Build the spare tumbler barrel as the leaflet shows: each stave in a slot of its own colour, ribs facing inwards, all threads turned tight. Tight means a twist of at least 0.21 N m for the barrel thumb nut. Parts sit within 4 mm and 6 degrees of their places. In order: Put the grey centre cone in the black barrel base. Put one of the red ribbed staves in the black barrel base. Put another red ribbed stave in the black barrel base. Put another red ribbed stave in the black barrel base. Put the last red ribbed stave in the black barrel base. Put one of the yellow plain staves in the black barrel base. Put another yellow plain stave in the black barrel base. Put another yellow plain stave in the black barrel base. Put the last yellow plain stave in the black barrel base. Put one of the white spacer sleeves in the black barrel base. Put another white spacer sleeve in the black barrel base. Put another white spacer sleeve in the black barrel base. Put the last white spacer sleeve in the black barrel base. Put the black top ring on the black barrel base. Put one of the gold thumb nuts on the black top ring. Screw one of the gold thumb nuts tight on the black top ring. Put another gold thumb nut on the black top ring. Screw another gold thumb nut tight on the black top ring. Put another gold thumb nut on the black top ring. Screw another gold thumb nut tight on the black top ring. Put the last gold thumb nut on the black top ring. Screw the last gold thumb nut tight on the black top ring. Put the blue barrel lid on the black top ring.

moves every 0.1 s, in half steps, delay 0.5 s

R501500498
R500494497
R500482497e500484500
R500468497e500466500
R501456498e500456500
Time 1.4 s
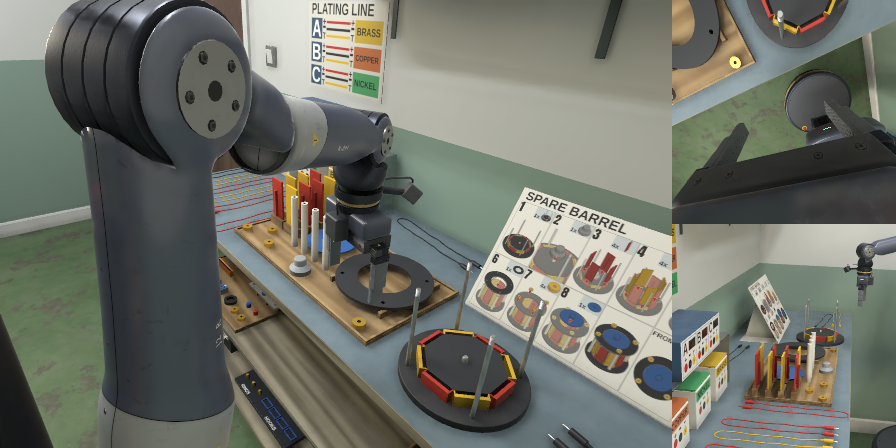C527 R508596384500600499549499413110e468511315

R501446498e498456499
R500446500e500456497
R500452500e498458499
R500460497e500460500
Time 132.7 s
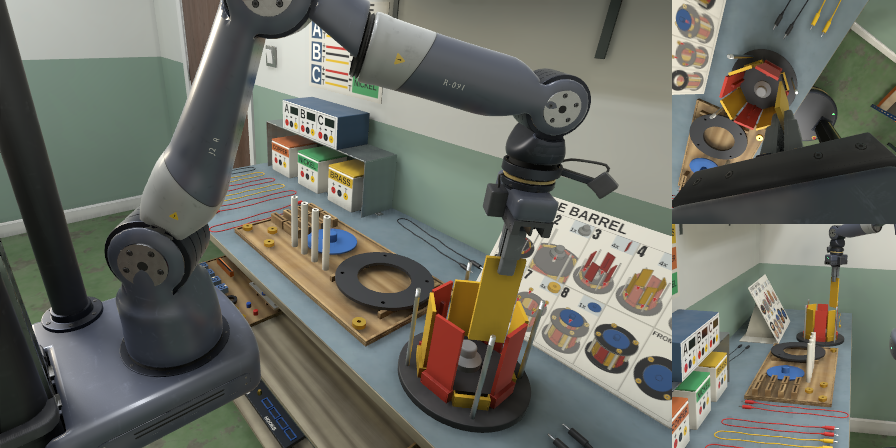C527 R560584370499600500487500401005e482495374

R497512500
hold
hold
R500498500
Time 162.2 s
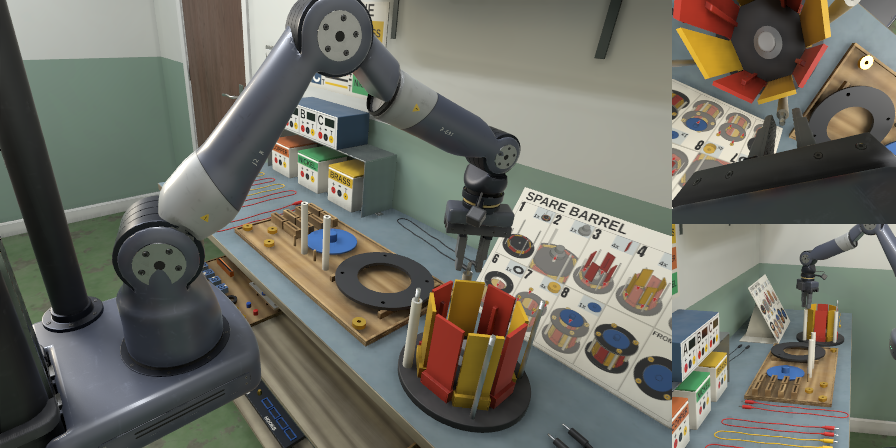C527 R565606415500600500401500513025e495506393

R410508585500492500500
R408508587502492501500
R410508588502492501500
R412508585502492501503
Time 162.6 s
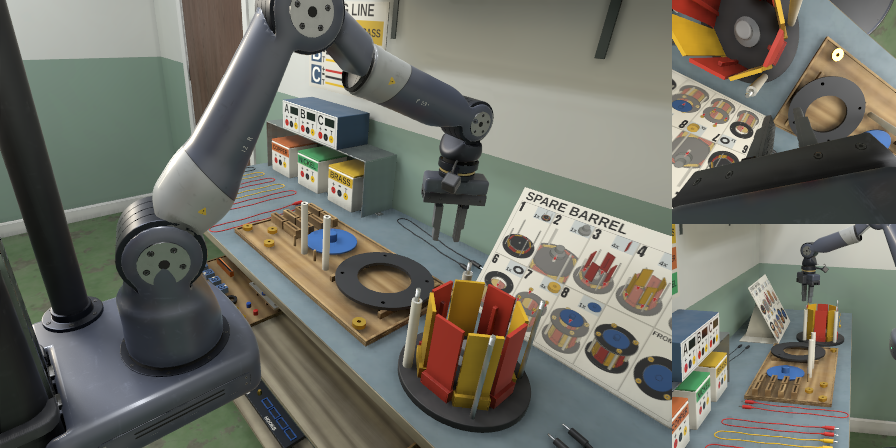C527 R553598427500600500400500509028e486500395

R411508584500492500500
R410508585500492500500
R411508587502492501500
R412508585502492501500
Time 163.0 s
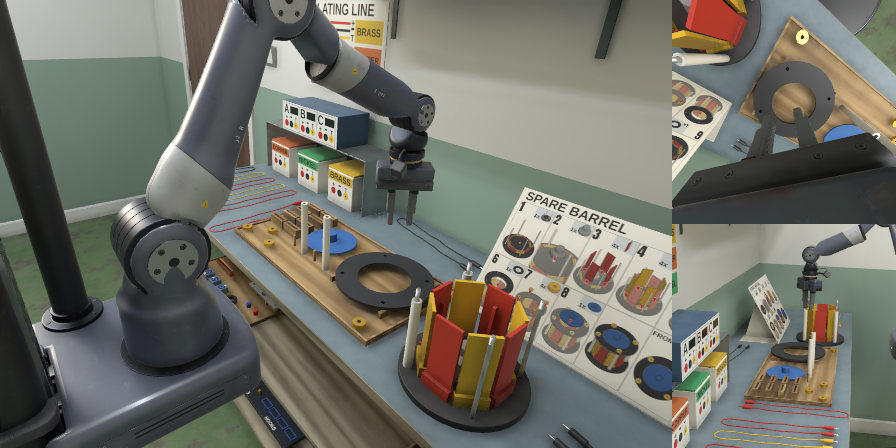C527 R533599446500600500400500504028e476497402

R412508585502492501500
R412508585502494501500
R416510580500494503503
R427512568500494503500
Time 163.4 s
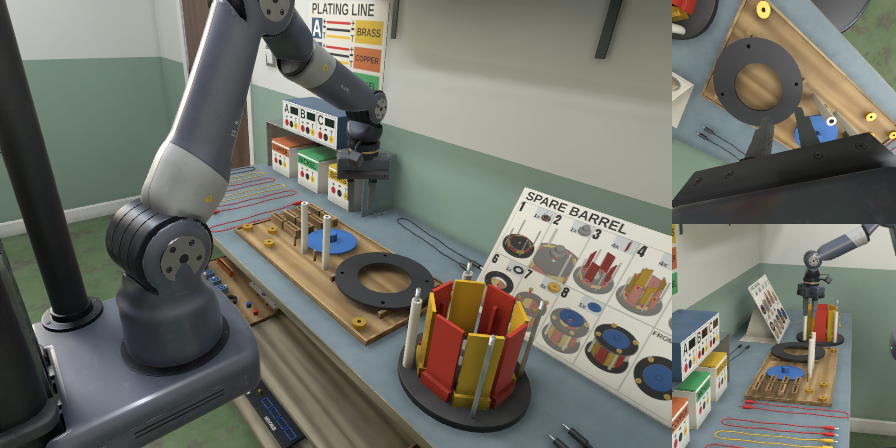C527 R514601465501600500400501498031e469496410

R442516554502494501500
R462520537
R478520521
R490512507
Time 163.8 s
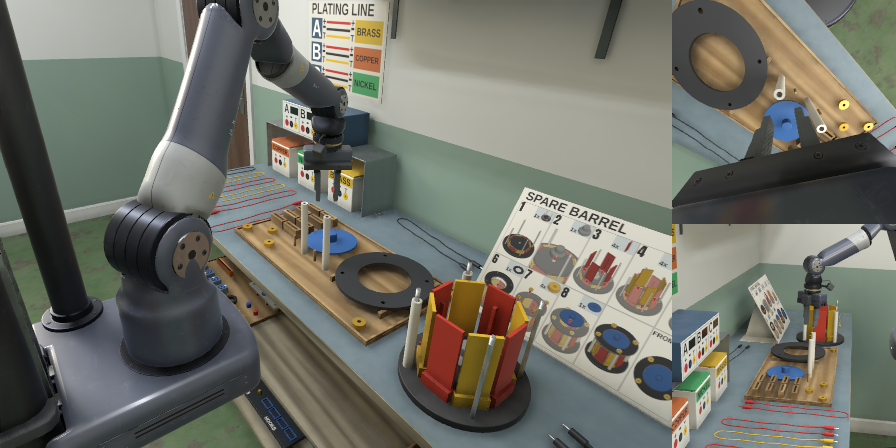C527 R495603484500600500400500492031e463499419

hold
hold
R502498497500498500500
hold
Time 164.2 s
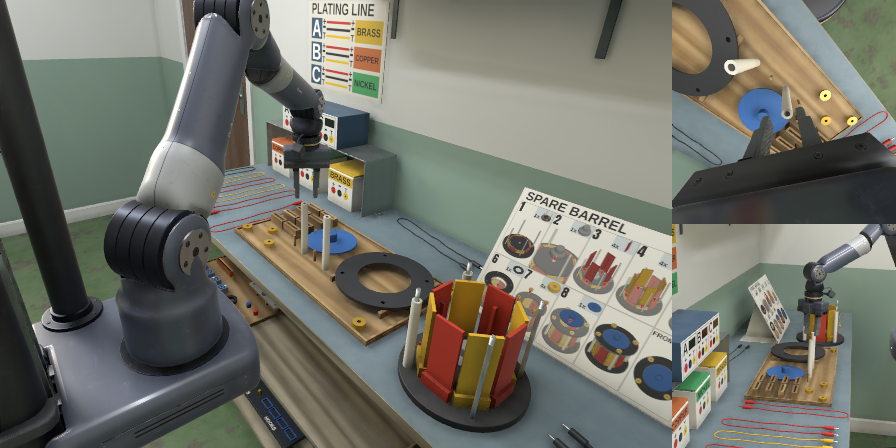C527 R484608495500600500401500489034e459503428

hold
R500498497
hold
R501498496
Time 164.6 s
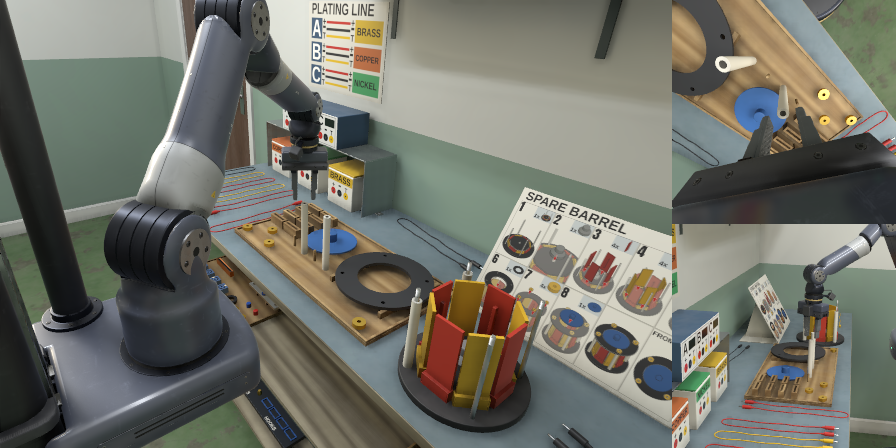C527 R483609496500600500401500489034e459504429

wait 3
R501514496
R501532496
R500538497
R500532497
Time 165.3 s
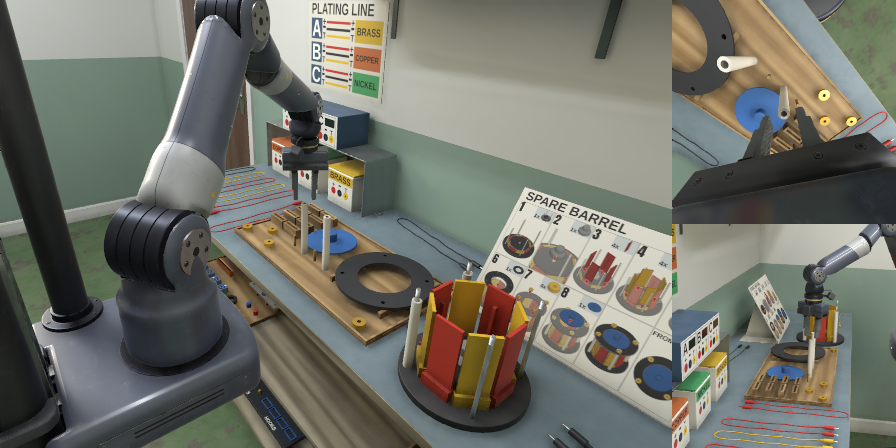C527 R484609495500600500401500488034e459504429

R500518497
hold
hold
R500498497500500500465
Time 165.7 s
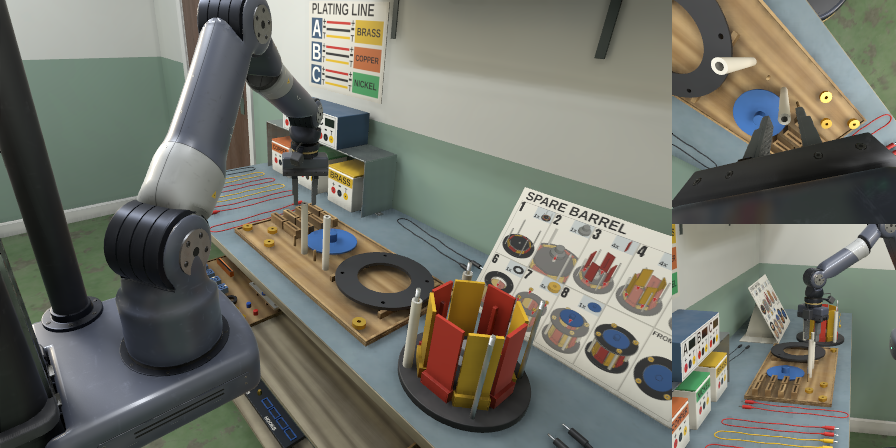C527 R484613495500600500401500488034e459505430

hold
hold
hold
hold
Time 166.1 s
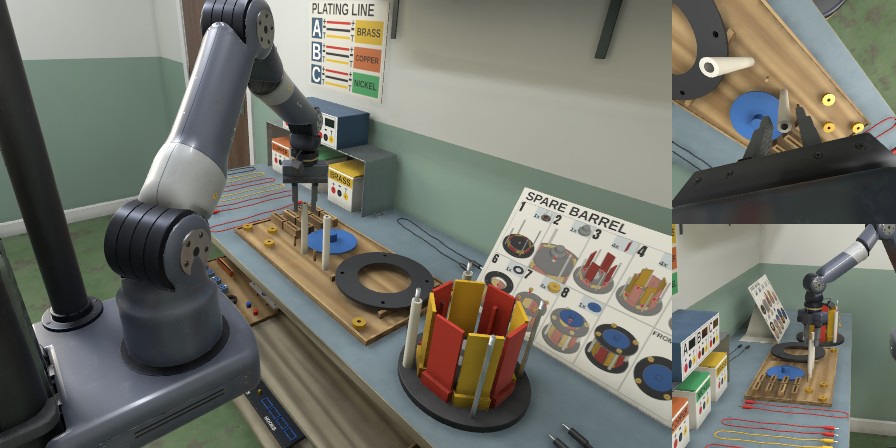C527 R484617495500600500401500488034e460507432

hold
hold
hold
R500478497
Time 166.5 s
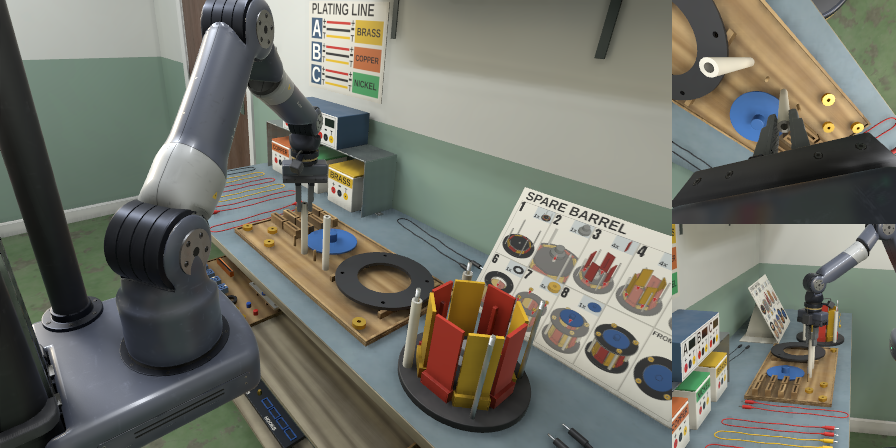C527 R484617495500600500401500488016e460507432

R500456497
R501440496
R504430491
R513412478500502500500
R521398463
R526390450500502500500
R533390440500504500500
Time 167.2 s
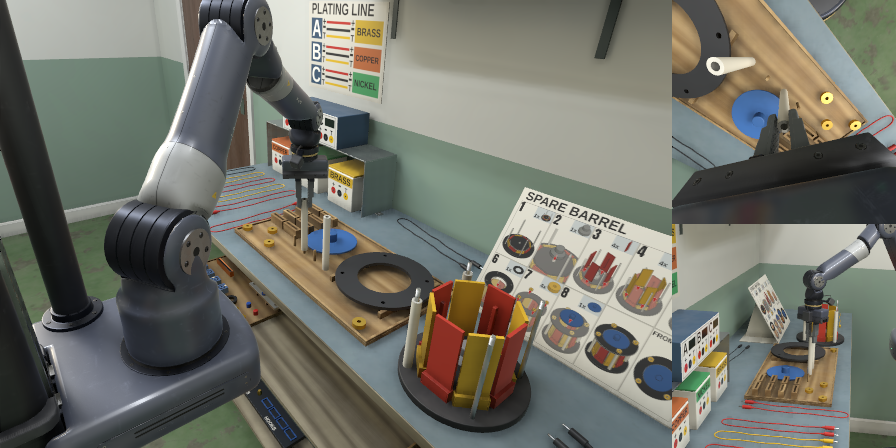C527 R484612495500600500401500488016e459505430

R543406423500504500500
R552430407500504500500
R561456394498506499500
R566476387497506500500
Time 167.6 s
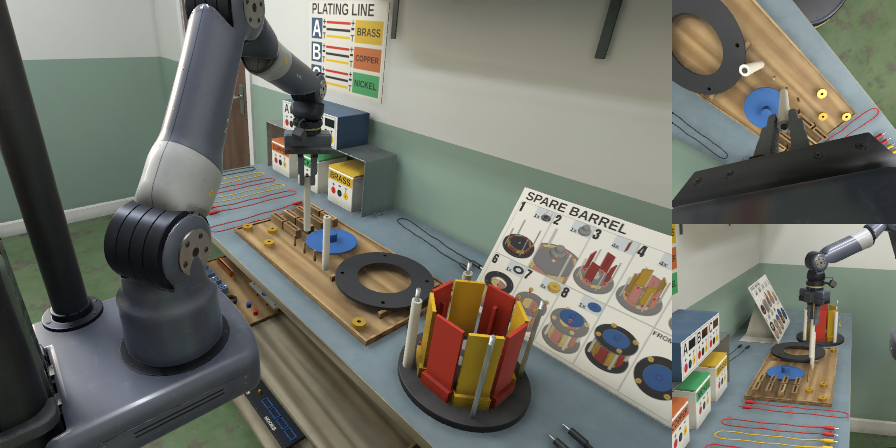C527 R486594491500600500401500489016e457498421

R564488386497506500500
R565490384498506499500
R568490384498506499500
R568490384498506499500
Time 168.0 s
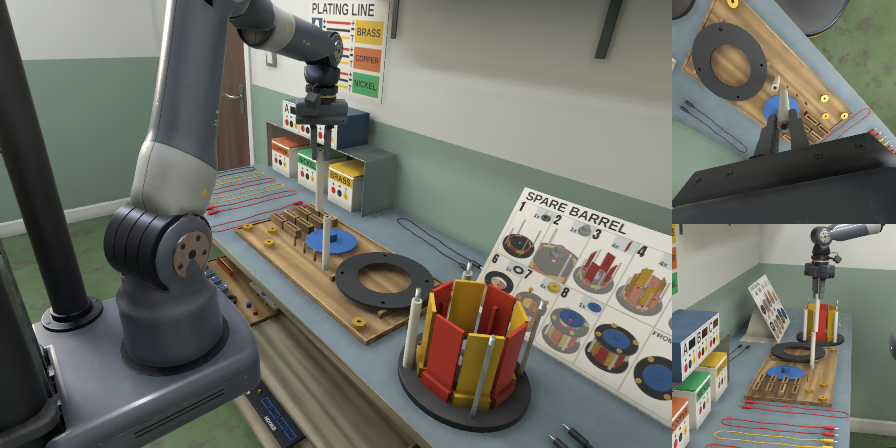C527 R495575476500600501400500492016e455490405

R568492384498506499500
R566492383498506499500
R566490383498506499500
R566490383498506499500
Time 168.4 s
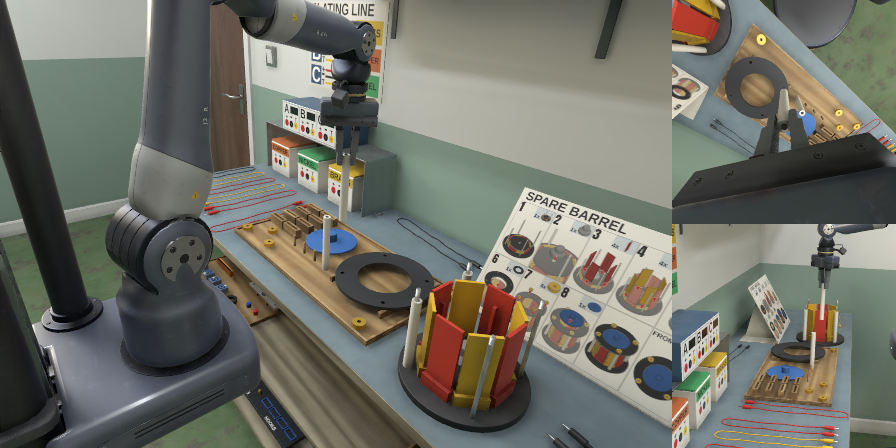C527 R509571451499600500400499497016e454487392

R568492384498506499500
R567496386498506499500
R568500384498506499500
R568504384498506499500
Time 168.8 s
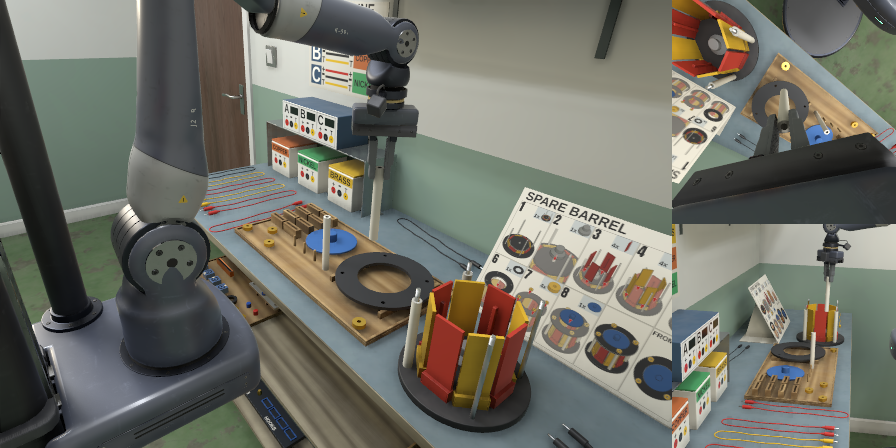C527 R523569427499600500400499501016e454486385

R568506384498506499500
R566506387498506499500
R556506400498506499500
R546506418497506500500
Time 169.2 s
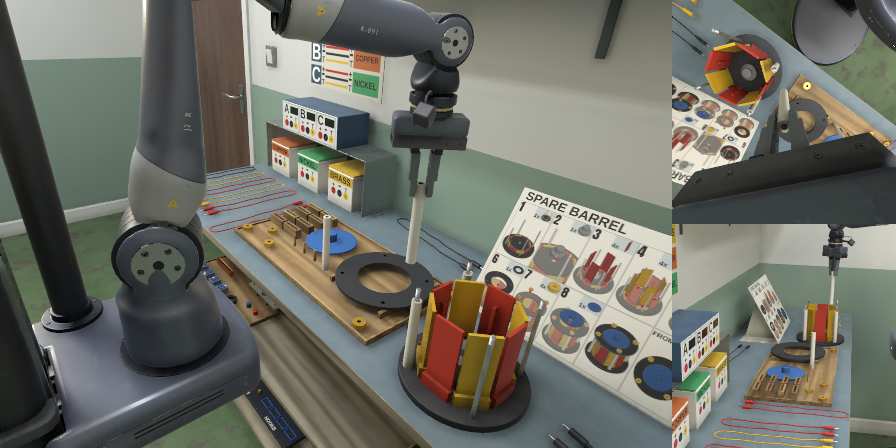C527 R537567402499600500400499506016e458486381

R535506441
R523504460500502500500
R512500479
R503500492
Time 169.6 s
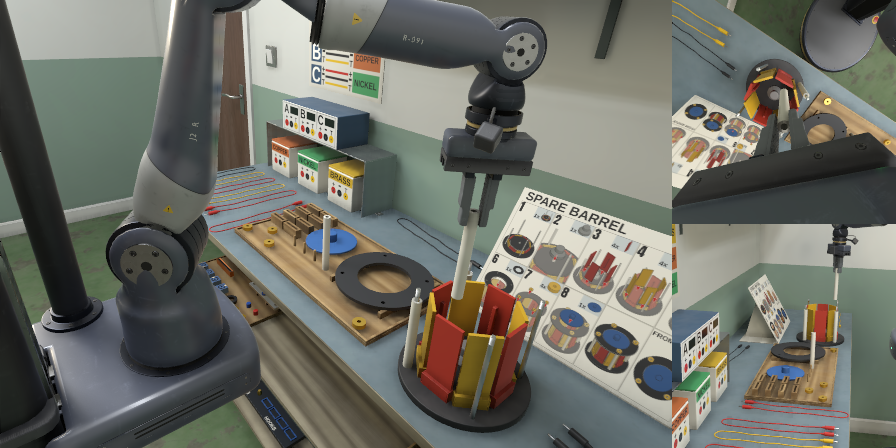C527 R551567377500600500401499510016e469489376

hold
hold
hold
hold
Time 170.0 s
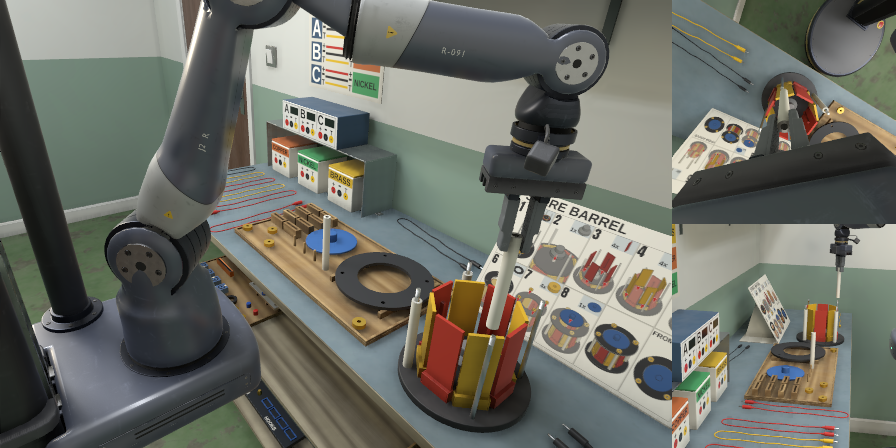C527 R558568364499600500401499513016e477493372

R499500502
R498500503
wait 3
R500502500
R498504499
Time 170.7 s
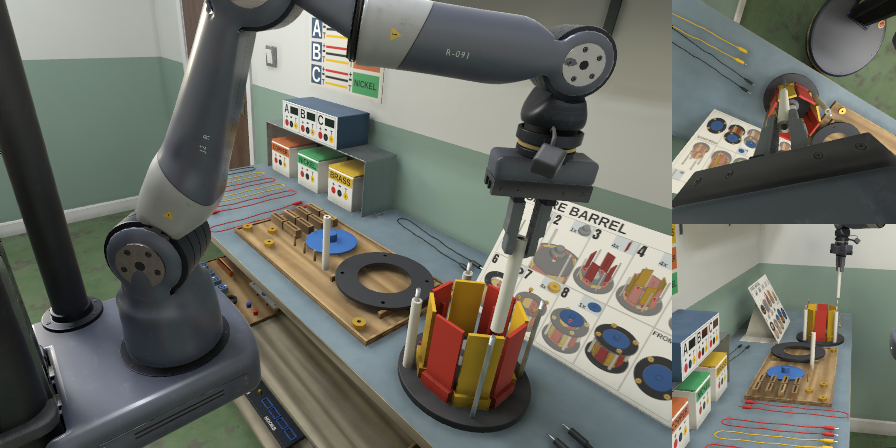C527 R559569363499600500401499514016e477493372

R497508500
R497508500
R497508500
R498508499
R498508499
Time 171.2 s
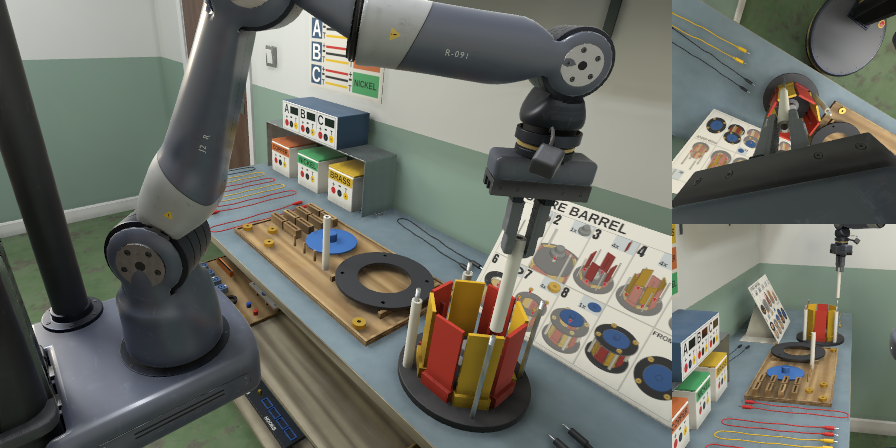C527 R559569363499600500401499514016e477493372

R498510499
R498510499
R498508499
R497506500
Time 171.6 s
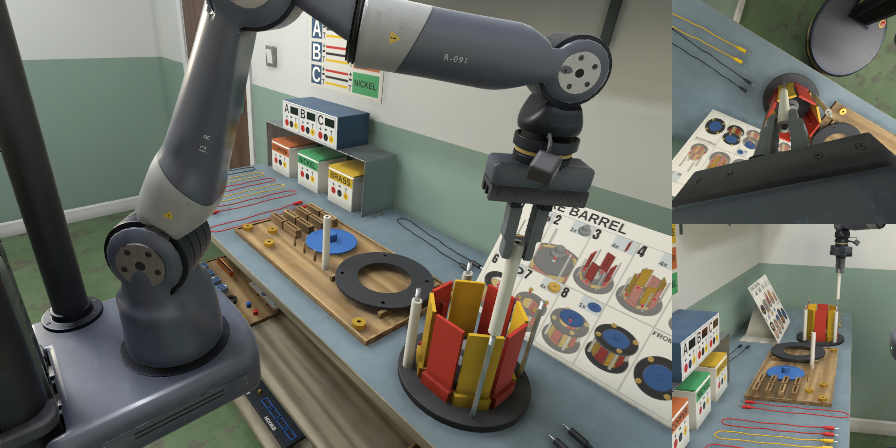C527 R559571363499600500401499514016e477493372

hold
hold
R500498500
hold
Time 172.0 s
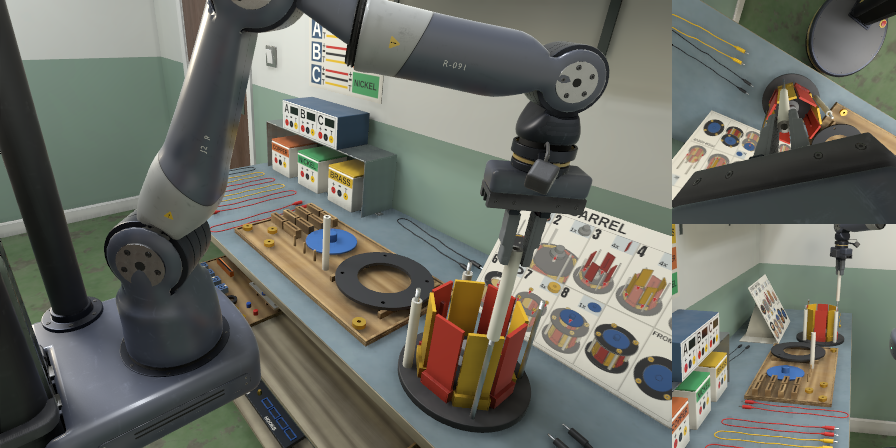C527 R559573363499600500401499514016e478493372

R500510500
R498528499
R498550499
R498568499
R499580502
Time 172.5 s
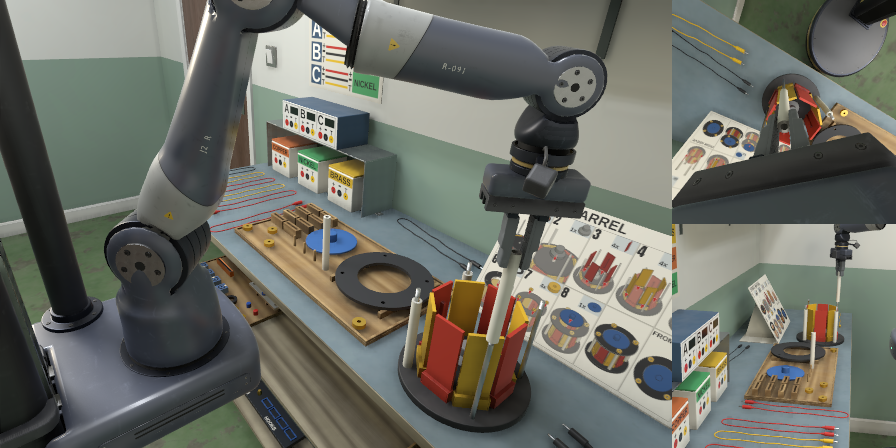C527 R559574363499600500401499514016e478493372

R499584502
R498584499
R498584499
R498578499
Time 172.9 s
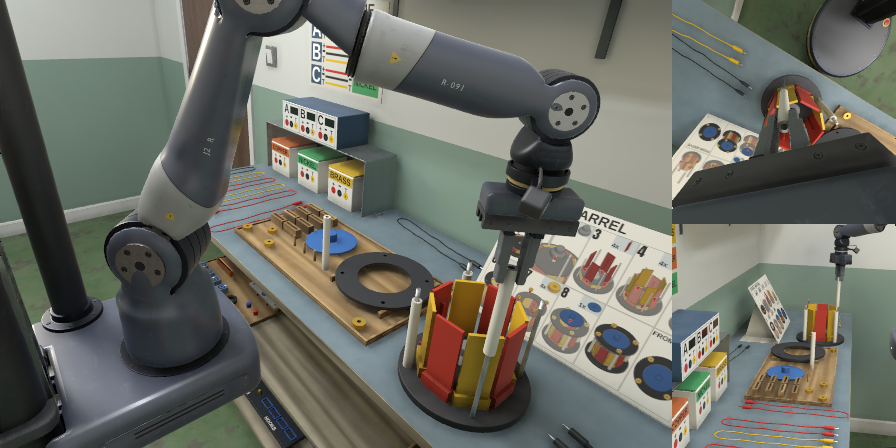C527 R559582363499600500401499513016e480494371

R497568500
R497554500
R500534500
R498520499
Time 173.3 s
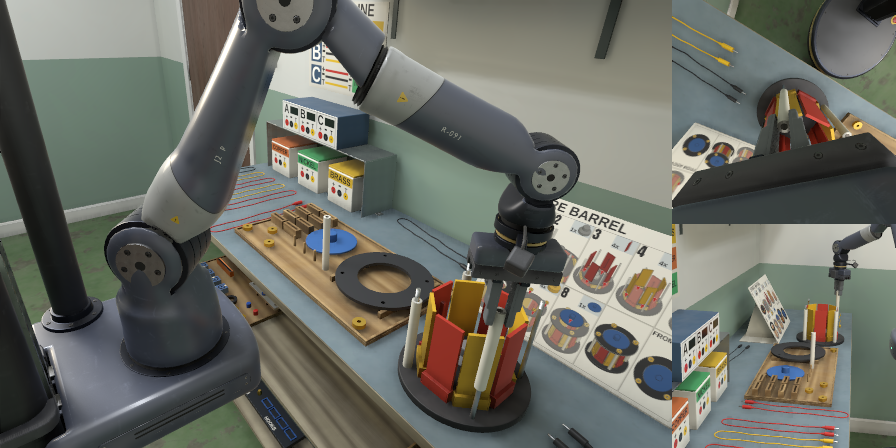C527 R559600363499600500401499513016e486498371

hold
hold
hold
R499500502500500500510
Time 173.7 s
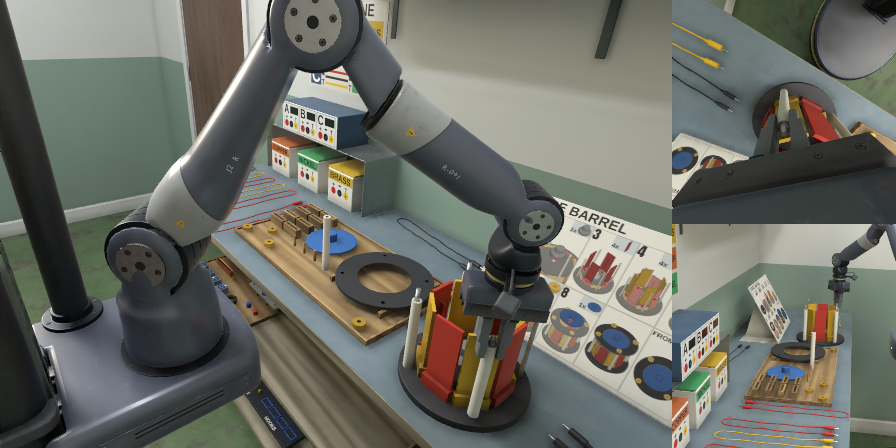C527 R558614363499600500401499513016e493502370

hold
R498500499
hold
hold
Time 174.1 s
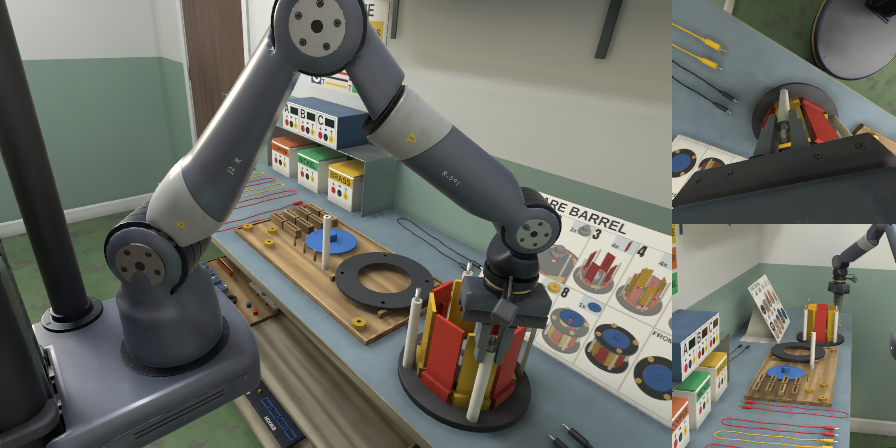C527 R558616363499600500401499513016e494503370

hold
R499478502
R499454502
R495432507
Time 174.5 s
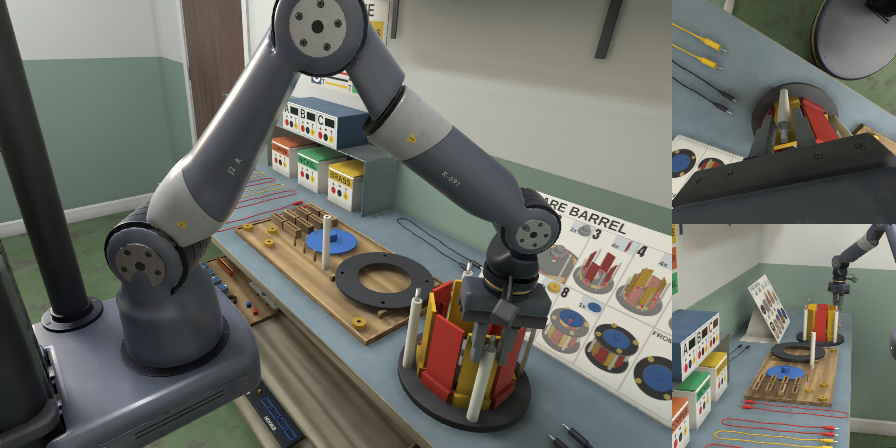C527 R558616363499600500401499513026e494503370

R489426519500498500500
R470438552500496500500
R454458585500494500503
R442478606502494501500
R436492614502494501500
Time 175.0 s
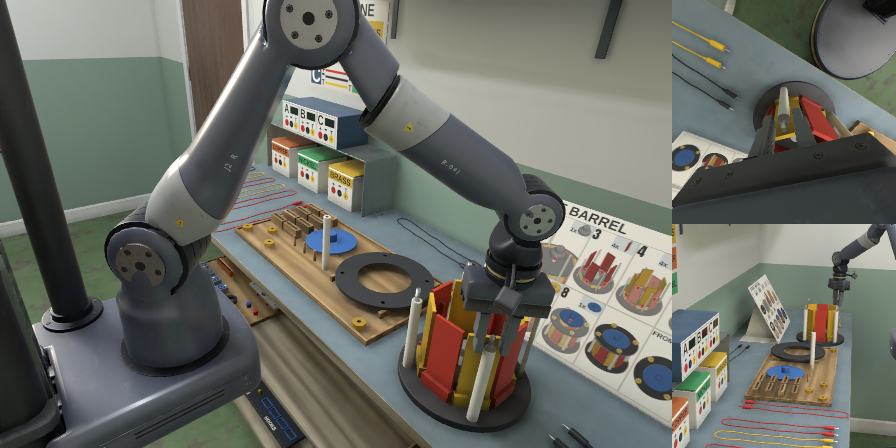C527 R558609363499600500401499513026e492501370

R435498618500492500500
R435500618500492500500
R436502617502492501500
R436504617502492501503
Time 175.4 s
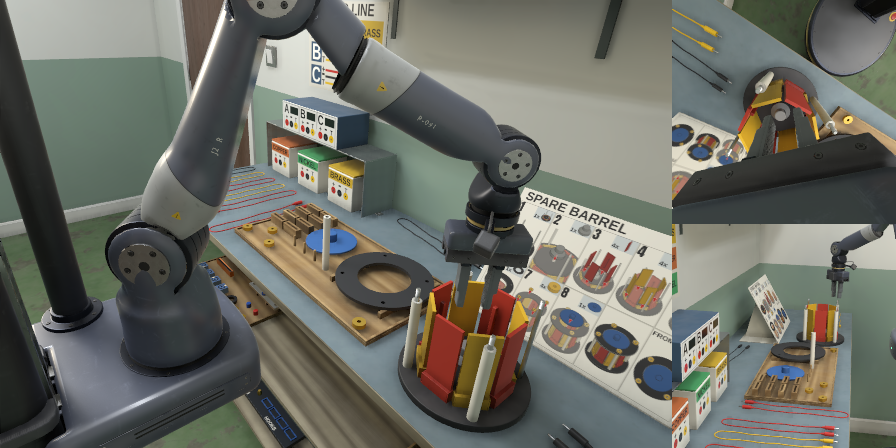C527 R551598377500600500401500510029e481495375

R435506618502494501500
R435510618503494500500
R435512618503492500500
R435514618502492501500
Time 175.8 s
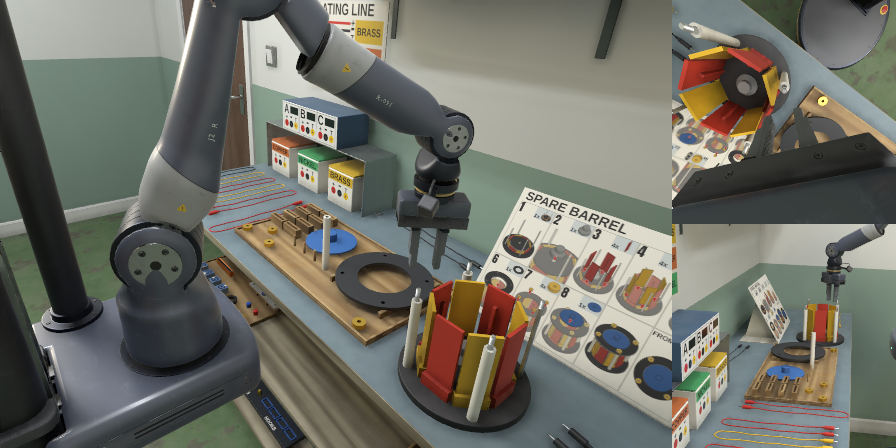C527 R538598402500600499400500505029e472491384

R436514617502492501500
R436514617502492501500
R438512618502494501500
R440514612502494501500
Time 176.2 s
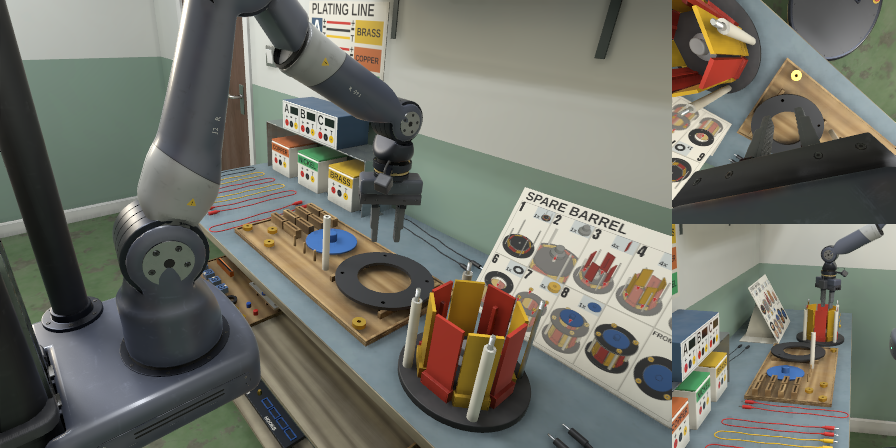C527 R524599428500600500400500499032e466490391

R445518601502494501500
R456520582503494500500
R471524555
R482524532502498501500
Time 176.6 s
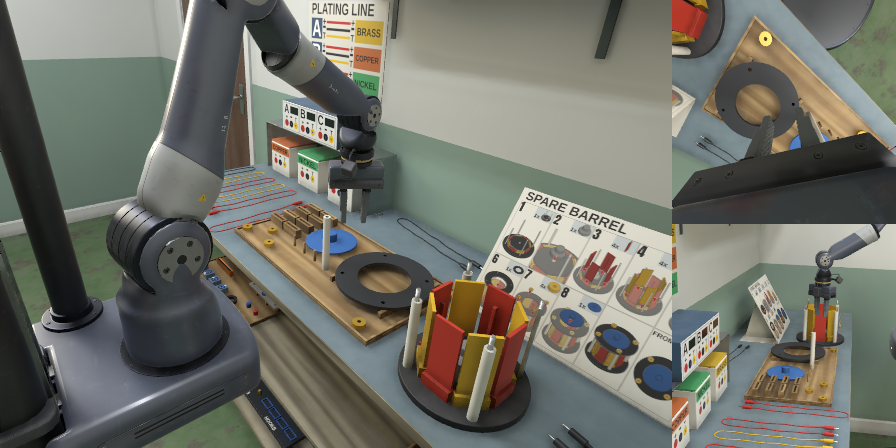C527 R510602453500600499400500493032e465492402

R493514513
hold
hold
hold
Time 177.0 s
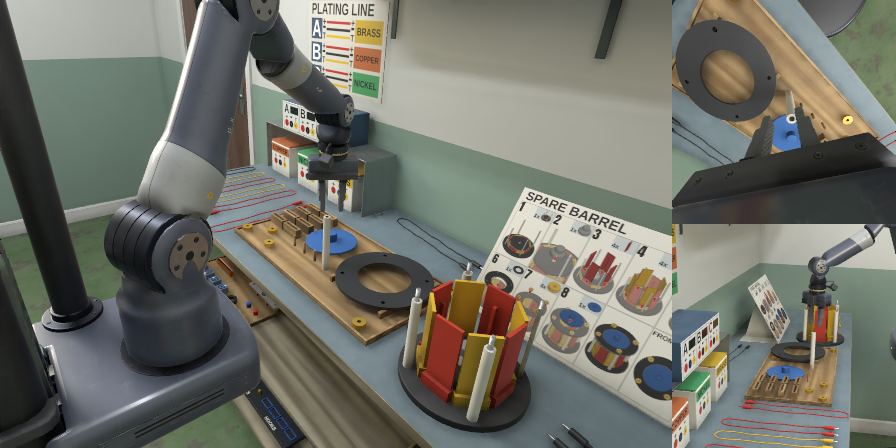C527 R500606473500600500401500489032e463496414

hold
hold
R501498496
hold
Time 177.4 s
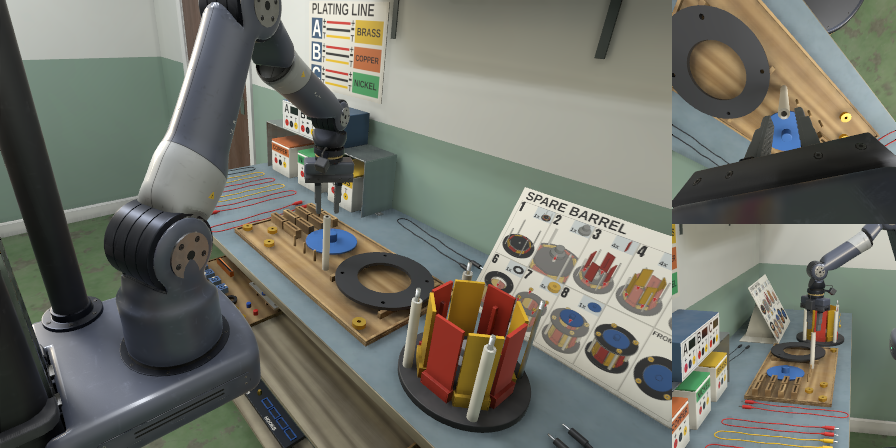C527 R498609476500600500401500488032e464499418

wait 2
R500516497
R500534497
R500538500
R500532500
R500518497
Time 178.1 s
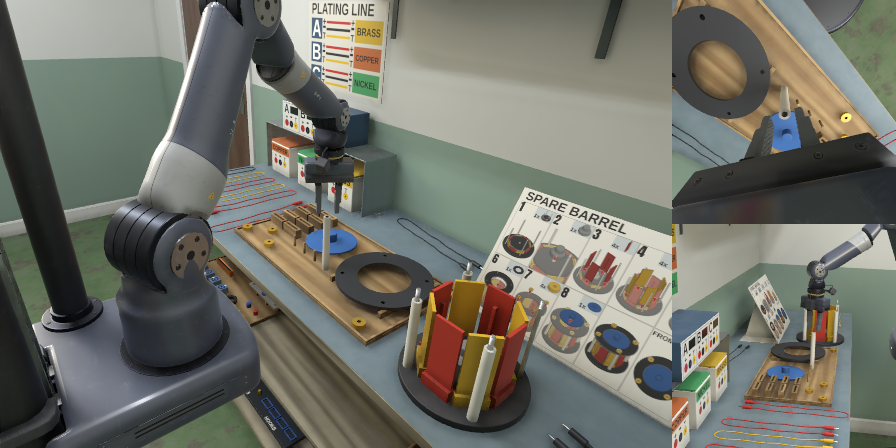C527 R498609476500600500401500488032e464498418

hold
hold
R501498498500500500468
hold
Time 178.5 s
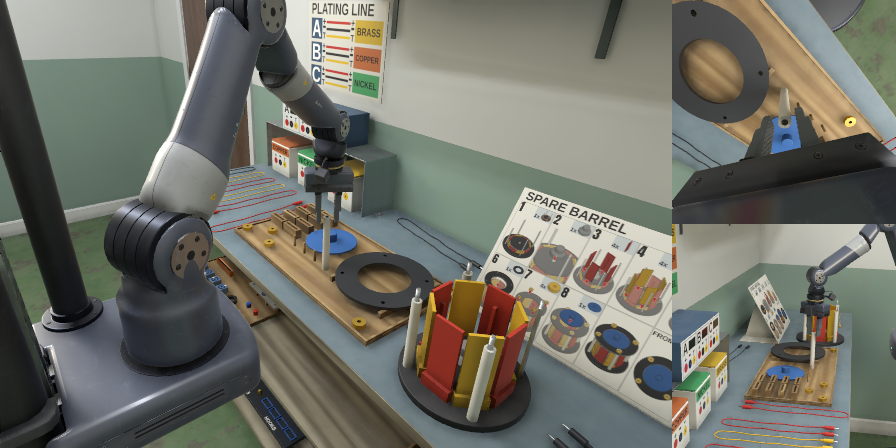C527 R498615476500600500401500488032e466501421

hold
hold
hold
hold
hold
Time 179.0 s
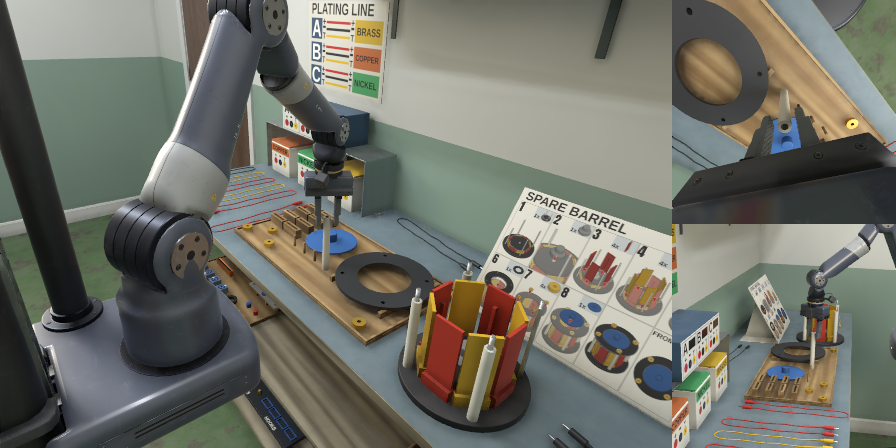C527 R498617476500600500401500488032e466501422

hold
R498478499
R500458497
R501446496
R505444493500498500500
R522444476500490500500
R543444454500482500500
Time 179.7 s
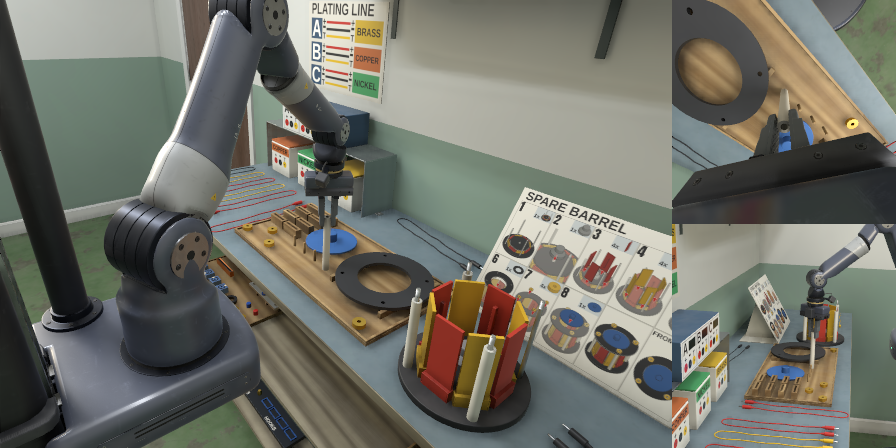C527 R498617476500600500401500488016e466501422

R564444435500474500500
R577446420500468500500
R583448414500466500500
R584446413500464497500
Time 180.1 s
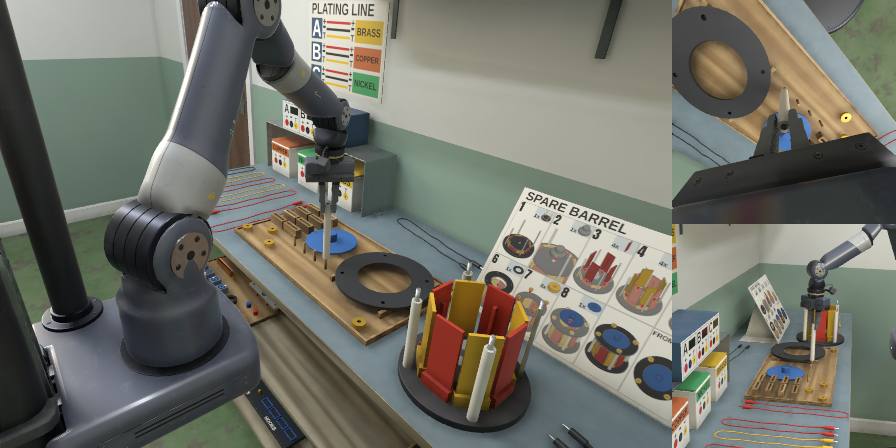C527 R499607475500600500401500488016e464498417

R583448414500464497500
R583450414498464499500
R585448416498464499500
R585448416498464499500
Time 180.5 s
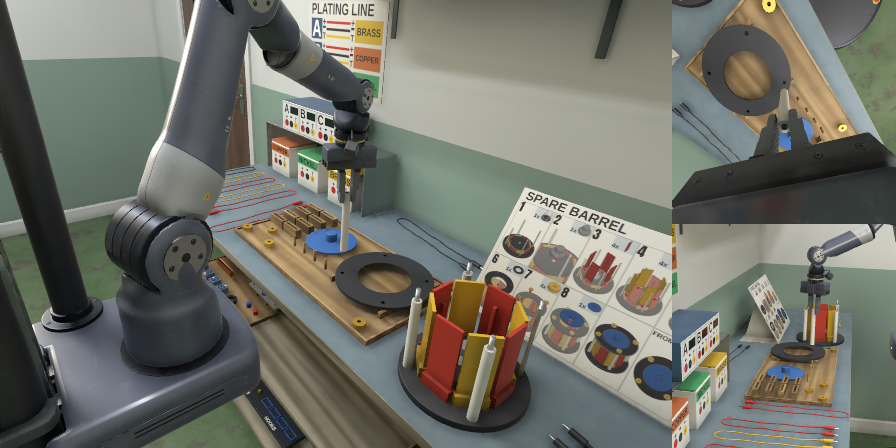C527 R511595463499600500405500470016e465493407

R583450414500466500500
R583452414500466500500
R586454411498464499500
R587464410498462499500
